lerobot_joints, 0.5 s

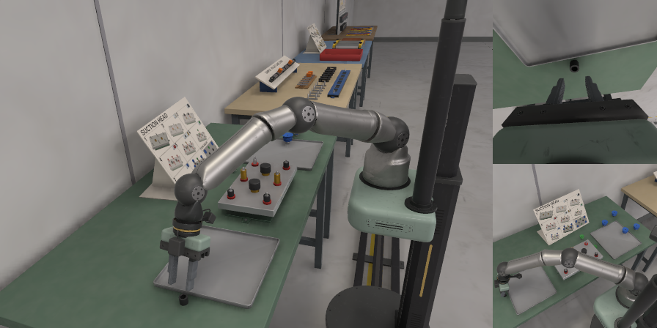R joints -45 64 20 50 -8 49 -28, 473 643 66, 4 37 -93, -99 11 0, 40. Torso joints 522. Base. Camera 60 1218 700, 33 -84 -44, -94 -35 -5
{"j1.pos": -44.9, "j2.pos": 63.9, "j3.pos": 20.0, "j4.pos": 49.6, "j5.pos": -8.3, "j6.pos": 49.2, "j7.pos": -28.1, "grip.pos": 37, "t1.pos": 521.9, "forward.pos": 0.0, "left.pos": 0.0, "turn_left.pos": 0.0}

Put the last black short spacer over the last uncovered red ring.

{"j1.pos": -44.8, "j2.pos": 64.4, "j3.pos": 20.0, "j4.pos": 49.8, "j5.pos": -8.3, "j6.pos": 48.3, "j7.pos": -28.2, "grip.pos": 37, "t1.pos": 521.8, "forward.pos": 0.0, "left.pos": 0.2, "turn_left.pos": 0.0}
